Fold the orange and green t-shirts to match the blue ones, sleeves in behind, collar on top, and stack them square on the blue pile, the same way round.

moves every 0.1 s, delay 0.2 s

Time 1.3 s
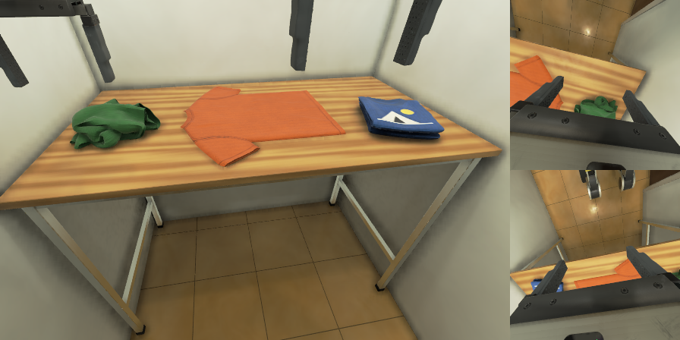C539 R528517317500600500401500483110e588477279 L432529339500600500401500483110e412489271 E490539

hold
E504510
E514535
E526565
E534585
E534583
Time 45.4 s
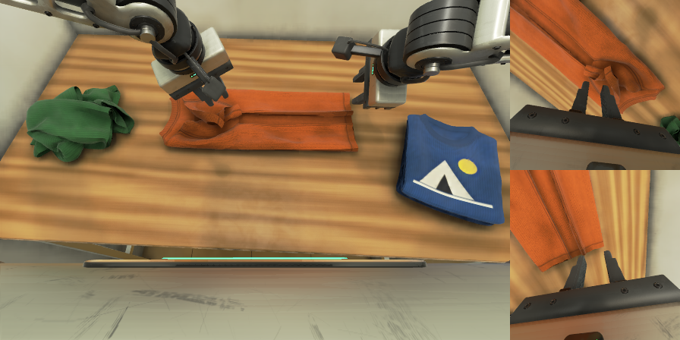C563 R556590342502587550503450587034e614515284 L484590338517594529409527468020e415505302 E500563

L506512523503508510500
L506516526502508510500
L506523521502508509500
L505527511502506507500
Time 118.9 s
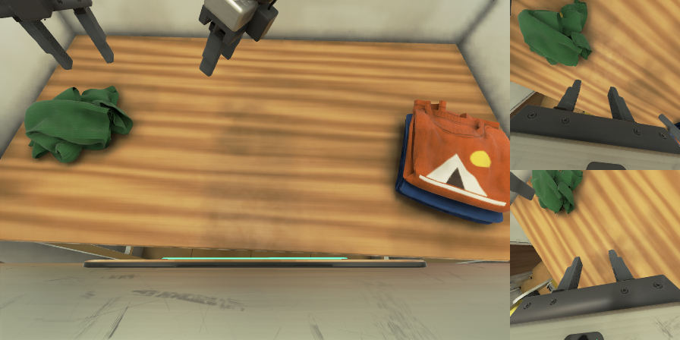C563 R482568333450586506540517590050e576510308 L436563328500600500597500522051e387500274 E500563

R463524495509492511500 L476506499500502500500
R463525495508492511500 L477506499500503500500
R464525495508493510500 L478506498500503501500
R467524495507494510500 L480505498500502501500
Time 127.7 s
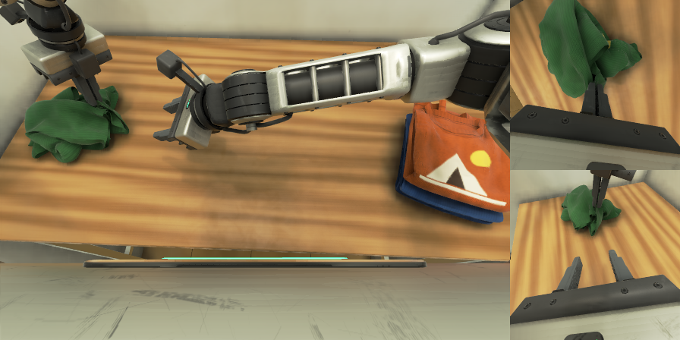C563 R459591322423558527521483596050e572545307 L419591338481598492554517583002e391513285 E500563

R514496503 L506473502502500497500
R514496502499500500500 L507472502502501496500
R514496503498500500500 L507470502502501495500e497489493
R514495503 L507469503503500494500e497489492
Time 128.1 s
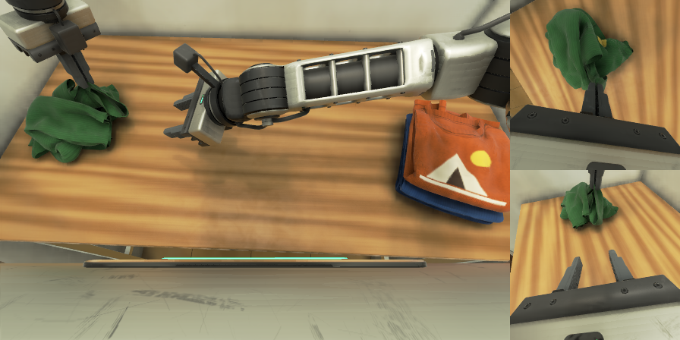C563 R464589323422557526521484596050e578543306 L421579339486599495555512583002e390510283 E500563

R515495503499500501500e514487498 L508468503504500493500e496490490
R516495503498500501500e514486498 L510467502504500493500
R516493504 L511466502504500493500
R516493504499500500500 L511466502503500493500
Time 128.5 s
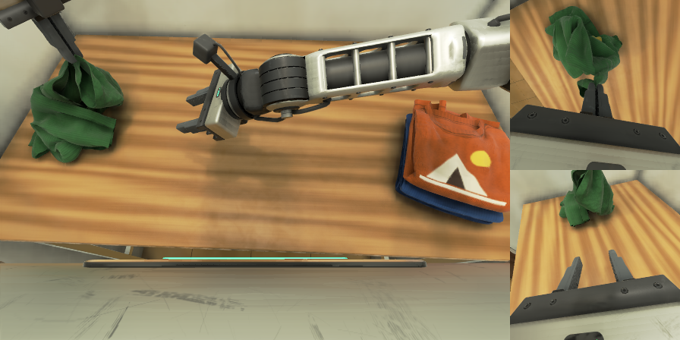C563 R471587324422557525521487597050e584538305 L425565340496600500556502583002e388505279 E500563

R516493504499500500500 L512464503504500493500
R516493504498500500500 L512464503504500493500
R516493504498500501500 L513464503504500492500
R516492505 L513463503504500492500
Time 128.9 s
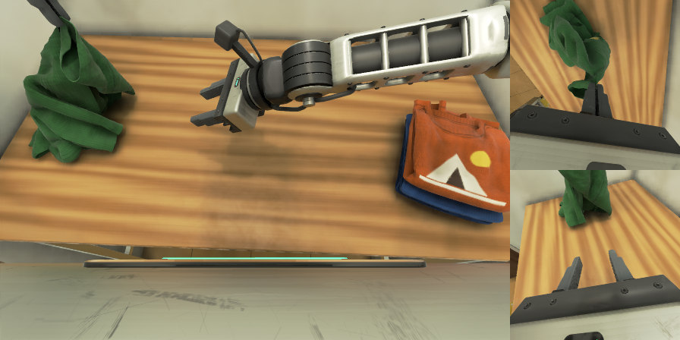C563 R478584326422558524521489597050e590532304 L430550341507600506555492583002e388502277 E500563

R516492505498500501500 L514463504505500492500
R516492505 L514463504505500492500
R515492505499499501500e506473496 L514464505505500492500
R515492505499499503500e504470496 L515464505505500492500
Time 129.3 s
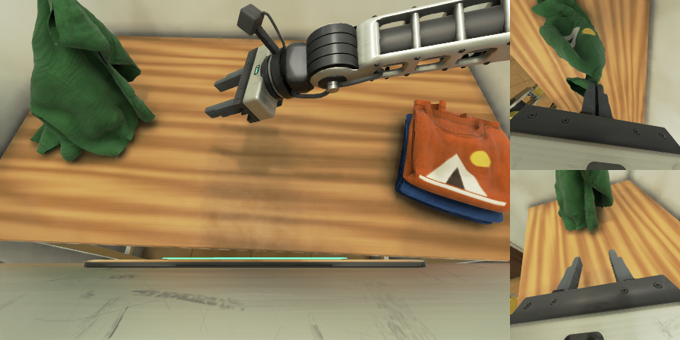C563 R485580328421557522521492597050e595525301 L436534342519597512554479582002e389499276 E500563

R515491505499499503500 L515464506506500492500
R515491505499499503500 L516464507506500491500
R514490506500499503500 L515465507505500491500
R514490507500500503500 L515465507505500492500e509488501
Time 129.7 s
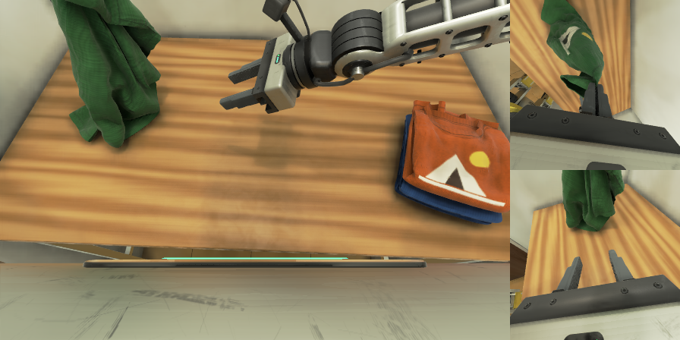C563 R491577330418554520520494598050e594509300 L442518345530593520550466580002e391495277 E500563

R514490506499499503500e493475493 L515466506506500492500
R514490506499499503500e499484493 L515466506506500492500
R513490506499499503500e504488493 L514467505505500493500
R513490506499499503500e506493494 L513468505505500493500
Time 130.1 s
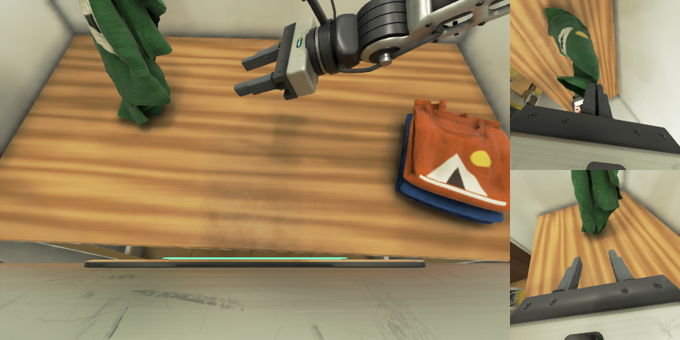C563 R498572333415550519519495598050e591496297 L449503348541587527546454576002e395490278 E500563

R512490506499499503500e506495494 L512469504505500492500
R511490506499499503500e508498494 L510469504505500492500
R510491506e509500494 L509470504505500493500
R510491506500500502500e510501494 L509471503505500493500
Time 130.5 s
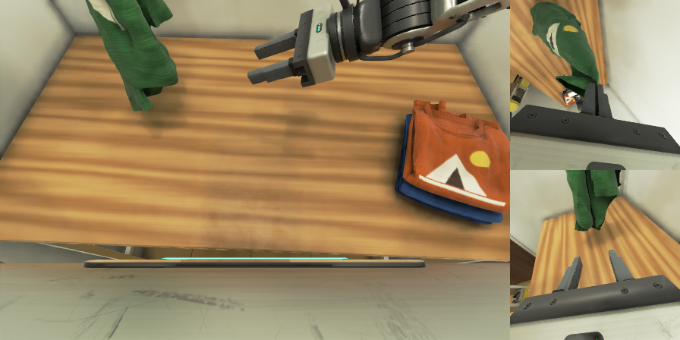C563 R503568336413546517518498598050e594494294 L454489350551580533540445573002e399486279 E500563

R509491505500500503500e508501495 L509473502505500493500
R509491505500499503500e508501495 L508475502504500493500
R508492505499499502500e507501496 L507477502504500494500
R507493504499500502500e506501496 L506478502504500494500
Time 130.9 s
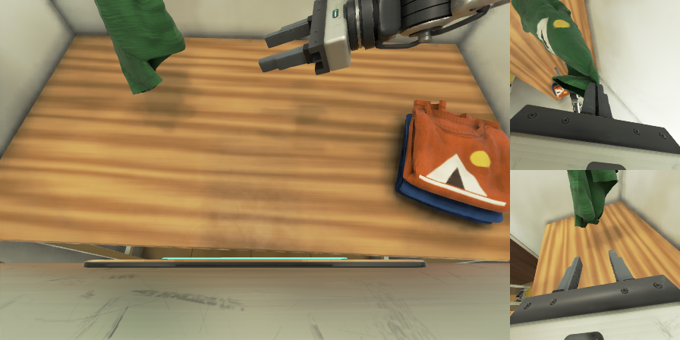C563 R507564338411543516518499598050e598494292 L458478351558572538534436569002e401483279 E500563

R506493504500500502500e505500496 L505479502504500495500
R506494504e504500497 L504483502503500496500
R503496502 L503490501502500497500
L501497500
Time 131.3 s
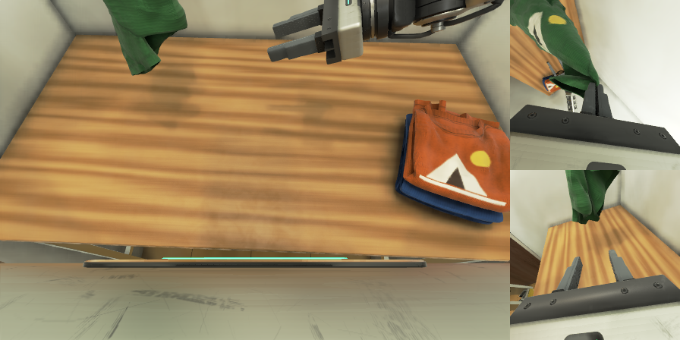C563 R510561340410541516517500599050e600495290 L460469352563565541529430565002e404481280 E500563

hold
R500500500 L500500500
hold
E503490
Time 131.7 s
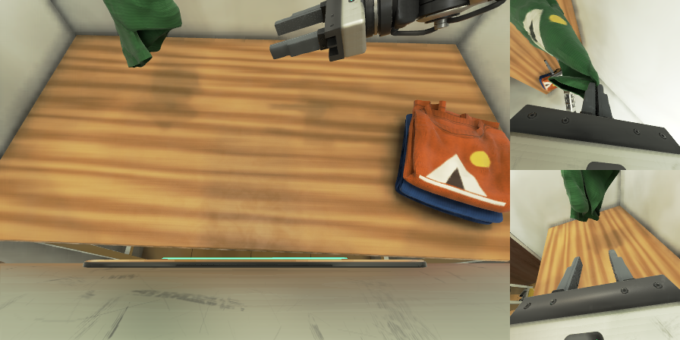C563 R510561340410541516517500599050e600495290 L461468352564564542528429565002e404481280 E500563

E510465
E519431
E527400
E532381
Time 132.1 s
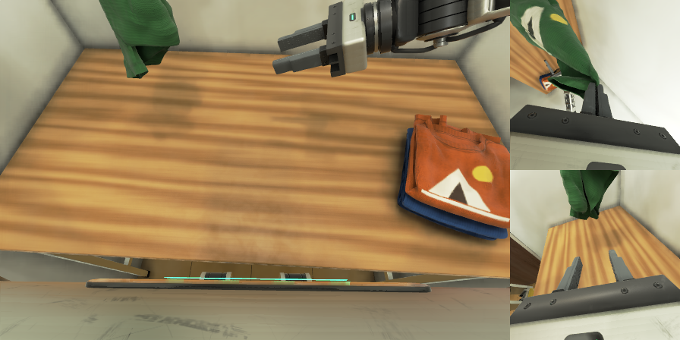C556 R514563337411541519521500598050e602497285 L465470351566564540530429564002e405483281 E502556

E532381
E527398
E518431
hold
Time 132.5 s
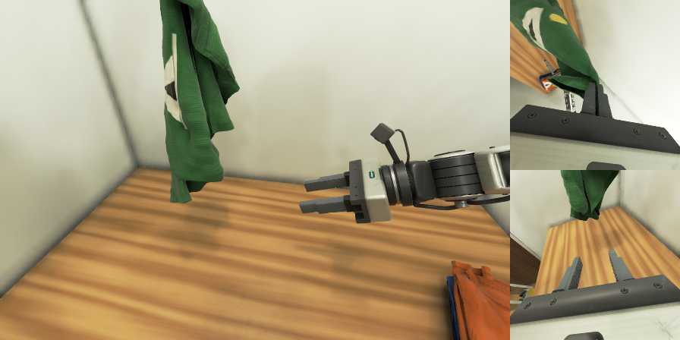C528 R528573330414541531533500594050e608507266 L481480350570564530539429559002e413494288 E510528

hold
hold
hold
hold
